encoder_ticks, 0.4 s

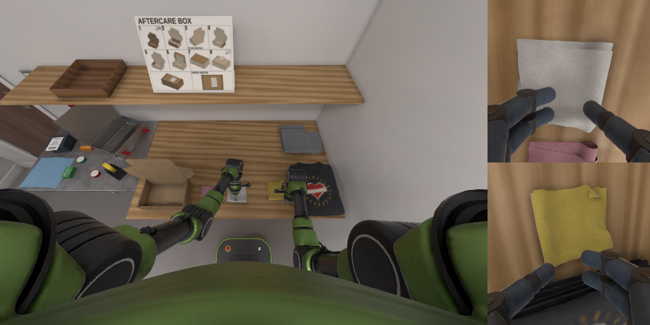R joints 3 -6 93 -2 -107 -4, 421 -242 99, 32 0 -95, 95 1 32, 26, tips 0 -22 145, 12 21 146, -12 21 147. L joints -23 15 60 15 -110 23, 435 47 62, 3 0 -100, -100 0 -3, 28, tips 0 23 146, 12 -22 147, -12 -22 147. Torso joints 828. Base. Head 0 60. Camera 100 -1 1017, 50 0 -87, 0 -100 0
2086,1974,3105,2029,827,2006,26,0,-22,145,12,21,146,-12,21,147,1790,2215,2727,2214,802,2313,28,0,23,146,12,-22,147,-12,-22,147,828,0,0,2048,2049,2731

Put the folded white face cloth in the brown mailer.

2040,2110,2854,2048,766,2054,34,0,-25,145,12,25,146,-12,24,147,1783,2215,2666,2230,825,2309,33,0,25,146,12,-24,147,-12,-24,147,828,0,0,2048,2047,2731
